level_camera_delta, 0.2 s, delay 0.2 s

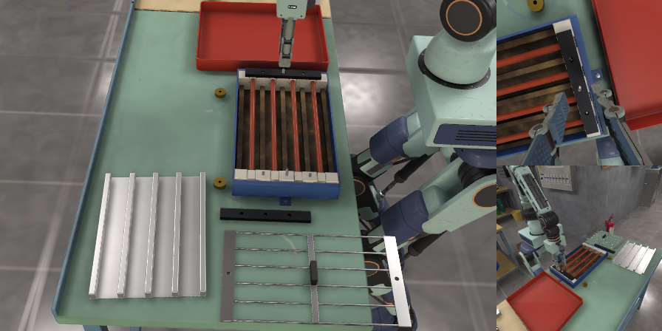R 119 836 1086, 0 100 -1, 2 1 100, 34. Base. Camera 941, 3 75 66, 100 -4 0

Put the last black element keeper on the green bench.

R501539500500500500500 B500500500
